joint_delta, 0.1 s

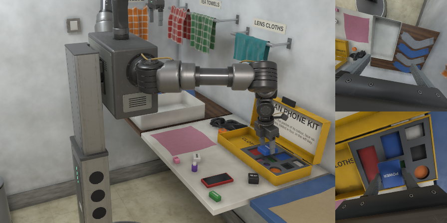R joints 95 35 -123 90 -53 -5 -34, 597 -307 878, 21 0 -98, -2 -100 -1, 56. L joints -7 146 17 100 -79 55 119, 398 454 1318, 0 0 -100, 0 100 0, 110. Torso joints 773. Base. Camera -403 -1389 1648, 39 83 -39, 90 -43 1

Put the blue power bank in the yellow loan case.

R500501494469509516457495 L500499500501500499500500 B500500500
